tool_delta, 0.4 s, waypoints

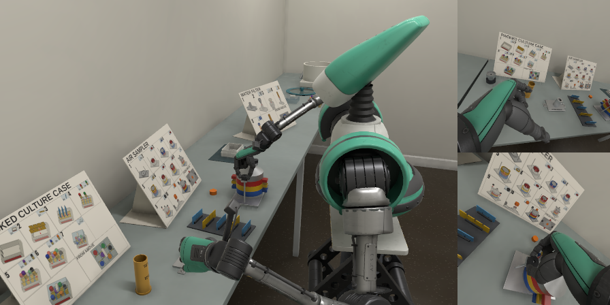R 55 696 1532, 1 100 1, -89 0 45, 8, tips 15 31 123, 16 64 125, 7 44 65, -10 41 58, -21 40 52. L -64 587 877, 16 57 81, 98 1 -19, 68, tips 15 9 124, 15 -103 125, 6 -44 74, -10 -40 66, -21 -39 60. Base. Camera 828, 0 36 93, 100 1 0

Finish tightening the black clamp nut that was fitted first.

R496500502501499582492t502503499i500493498r500502500l500501501 L501500501499499499499t500500500i500500500m500501499r500500500l500500500 B500500500
